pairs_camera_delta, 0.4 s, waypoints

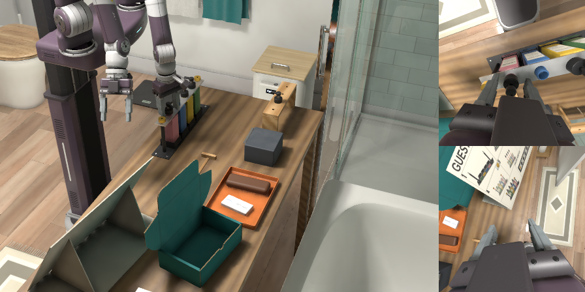R -327 -90 1863, -3 100 7, -100 -3 6, 69. L -181 -134 2115, 1 80 60, 75 -40 52, 55. Base. Camera 2145, 0 -80 -60

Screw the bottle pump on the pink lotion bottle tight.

R: position x=-1 y=+0 z=+0 | L: position x=-1 y=-5 z=-4 rotation rx=-0.7 ry=-35.8 rz=-26.7 grip=+15 | base forward=+0 left=+0 turn_left=+0.0
